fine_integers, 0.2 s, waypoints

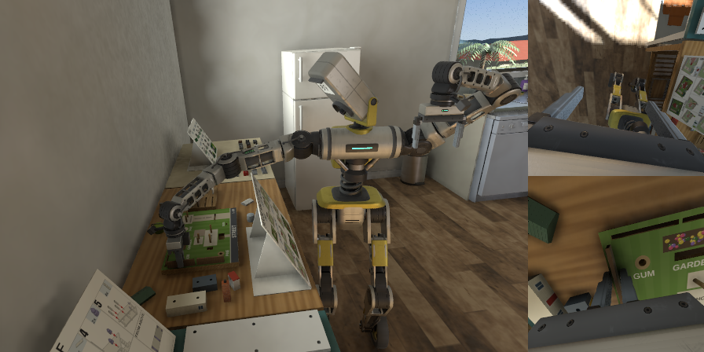R 354 -668 824, 0 0 -100, -98 -18 0, 16. L 289 181 1223, 0 0 -100, 0 -100 0, 110. Base. Camera 1264 -259 1540, -92 -9 -39, -7 100 -5
35436,-66808,82364,-24106,20107,-8,1604,28944,18144,122310,31411,14,5,11000,0,0,0

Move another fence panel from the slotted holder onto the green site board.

35121,-66841,84464,-24089,20106,10,1604,28936,18153,122311,31410,15,6,11000,0,-1,-2
